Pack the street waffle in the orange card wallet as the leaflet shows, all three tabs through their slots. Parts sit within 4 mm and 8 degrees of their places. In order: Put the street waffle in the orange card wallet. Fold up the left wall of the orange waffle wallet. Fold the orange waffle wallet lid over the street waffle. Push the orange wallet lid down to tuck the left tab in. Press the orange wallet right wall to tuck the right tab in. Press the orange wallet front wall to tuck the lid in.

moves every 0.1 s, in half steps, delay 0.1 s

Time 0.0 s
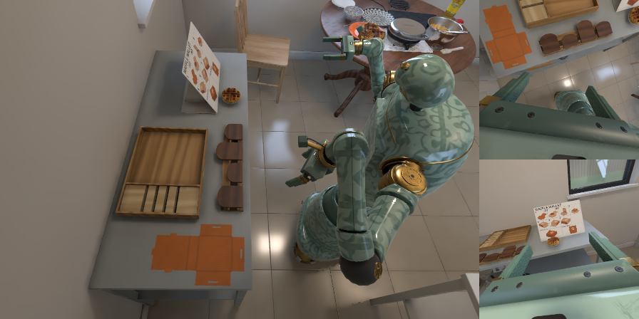C556 R608679526403516516515491599110e698729500 L553672356465590525553497585110e581663283

hold
B502503505
B507511517
B513521534
B519530549
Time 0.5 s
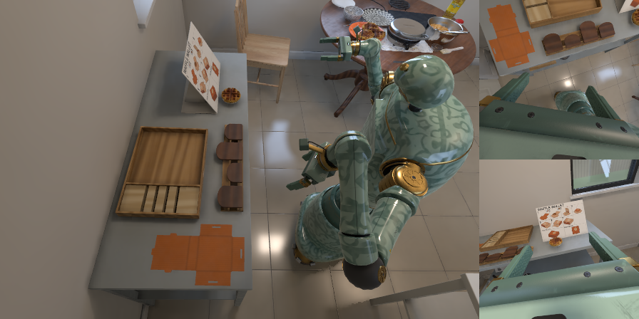C556 R602679523402516513511492599110e694729499 L553671351464590523550498586110e582663280

L496502493 B523538561
B525543567
B525544569
B524542567
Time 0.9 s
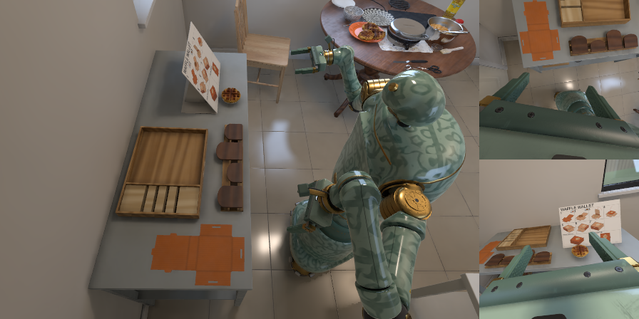C556 R560679490402516492491492599110e654730486 L548672312460590515531498595110e592663248

B522537559
B518531548
B513521533
B506509516
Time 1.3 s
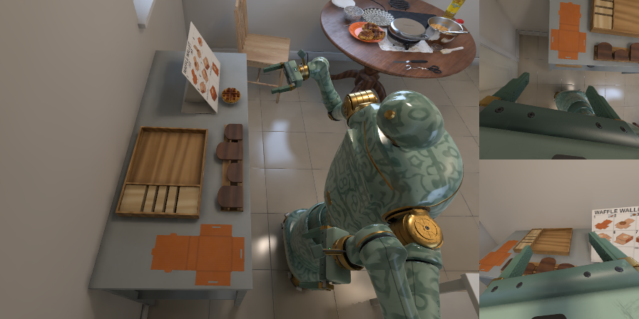C556 R535678463404516478476491597110e629730473 L549672284458590510517497598110e603663228

hold
hold
hold
R500498496
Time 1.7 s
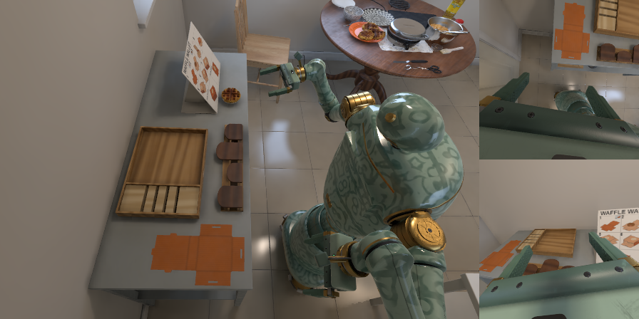C556 R535679463404516477476492597110e628729472 L550671285458590509516498599110e604663227

hold
hold
hold
L500500500
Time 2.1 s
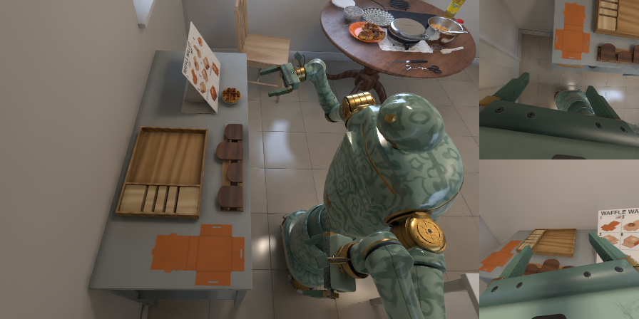C556 R535679462404516477476492597110e628729472 L550672284458590509516498599110e604663227

L498502504500504500500
L496504512500510500500
L493504520501518502500
L493506527504524502500
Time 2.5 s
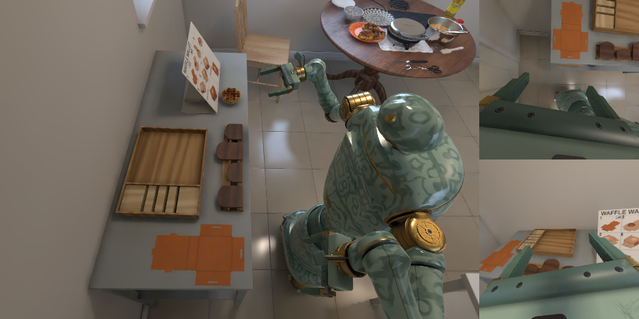C556 R535679462404516477476491597110e628729472 L549672286458590511521498598110e603664228

L491508536505528501500e491508501
L489510544507534503500e489504504
L490510553509540504500e487506505
L490508562513544506500e484514505
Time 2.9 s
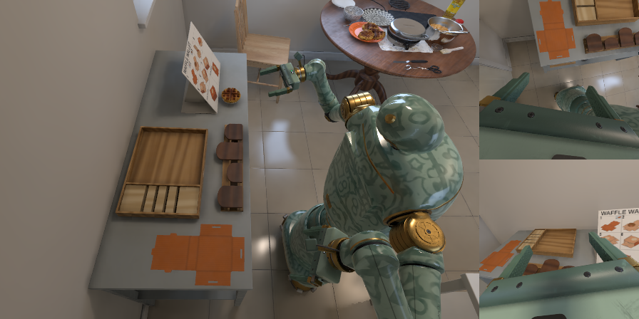C556 R535679462404516477476491597110e628730472 L547674294461589524543494590110e600665228

L493506570519546508500e481518507
L495504578524548509500e483522506
L499498587528550511500e481520507
L503490591533550513500e477520512
